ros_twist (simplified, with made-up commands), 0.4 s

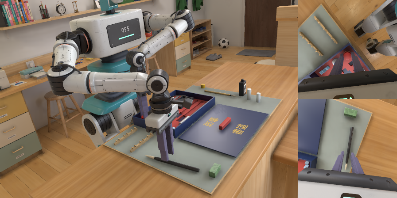R 550 -280 45, 0 0 -100, 15 -99 0, 28. L 300 -112 45, 0 0 -100, -87 50 0, 32. Base. Camera 1000 -792 554, -64 66 -41, 75 65 -14

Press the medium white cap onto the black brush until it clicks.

right_twist: {linear: {x: 0.000, y: 0.000, z: 0.000}, angular: {x: 0.00, y: 0.00, z: 0.00}}
right_gripper: {position: 0.028}
left_twist: {linear: {x: 0.001, y: 0.002, z: -0.001}, angular: {x: 0.00, y: 0.00, z: -2.01}}
left_gripper: {position: 0.000}
cmd_vel: {linear: {x: 0.000, y: 0.000}, angular: {z: 0.000}}
